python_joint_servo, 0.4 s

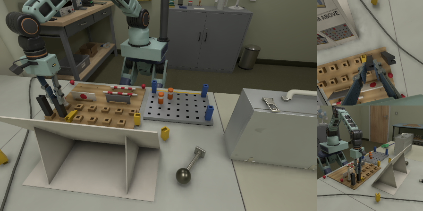R joints 11 49 -4 69 4 62 -23, 636 -141 121, 1 -1 -100, 14 -99 1, 23. Torso joints 279. Base. Camera 1054 395 533, -76 -18 -63, -26 97 3
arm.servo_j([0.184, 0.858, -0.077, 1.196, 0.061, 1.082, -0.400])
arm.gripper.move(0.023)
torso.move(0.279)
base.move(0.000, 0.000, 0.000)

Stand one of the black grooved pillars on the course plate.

arm.servo_j([0.155, 0.782, -0.078, 1.213, 0.056, 1.140, -0.370])
arm.gripper.move(0.012)
